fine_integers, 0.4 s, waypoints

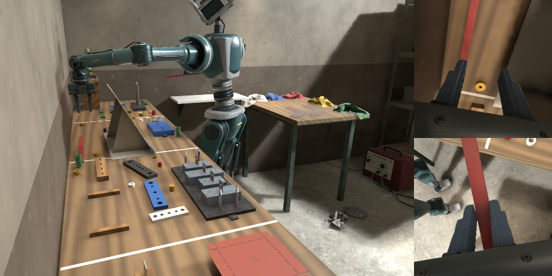R 402 -285 1123, 10 46 -88, 98 -21 0, 18. L 402 604 1034, 0 -1 -100, -64 -77 1, 40. Base. Camera -748 1586 1344, 44 -84 -30, -88 -47 1
40161,-28481,112325,-21640,-17485,-5445,1760,40182,60351,103375,29418,-10624,10,3990,0,0,0

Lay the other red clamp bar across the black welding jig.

40131,-28487,112467,-21632,-17481,-5466,0,40365,62604,89601,29468,-10830,8,3990,4,4,3
